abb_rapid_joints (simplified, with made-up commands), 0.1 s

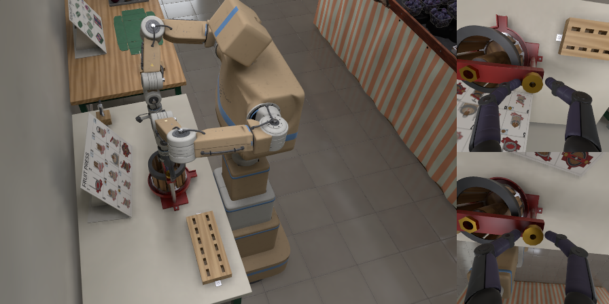R joints 105 10 -129 103 -52 8 -94, 359 -156 228, -1 0 -100, 8 -100 0, 41, tips 0 -29 146, 0 29 146. L joints 94 1 -110 90 -70 3 97, 359 74 228, 0 0 -100, -15 99 0, 41, tips 0 29 146, 0 -28 147. Torso joints 659. Base. Camera 419 1066 1537, -19 -61 -77, -96 28 1
T_ROB_R: MoveAbsJ [105.5,10.4,-128.5,103.3,-52.5,7.5,-94.5], v10, fine, tool0;
T_ROB_R: g_MoveTo 41.0;
T_ROB_R: Set_thumb [0.0,-29.1,146.1];
T_ROB_R: Set_index [0.0,28.5,146.2];
T_ROB_L: MoveAbsJ [94.0,1.1,-110.4,89.9,-69.6,3.5,97.4], v10, fine, tool0;
T_ROB_L: g_MoveTo 41.4;
T_ROB_L: Set_thumb [0.0,29.5,146.1];
T_ROB_L: Set_index [0.0,-28.5,146.7];
Set_torso [658.6];
Set_base [0.0,0.0,0.0];

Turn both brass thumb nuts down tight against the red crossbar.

T_ROB_R: MoveAbsJ [105.2,10.6,-128.6,103.2,-52.3,7.3,-123.2], v20, fine, tool0;
T_ROB_R: g_MoveTo 41.3;
T_ROB_R: Set_thumb [0.0,-29.1,146.0];
T_ROB_R: Set_index [0.0,28.7,146.2];
T_ROB_L: MoveAbsJ [93.2,1.1,-109.6,89.5,-70.5,2.9,125.5], v40, fine, tool0;
T_ROB_L: g_MoveTo 41.6;
T_ROB_L: Set_thumb [0.0,28.7,146.3];
T_ROB_L: Set_index [0.0,-28.3,146.7];
Set_torso [659.9];
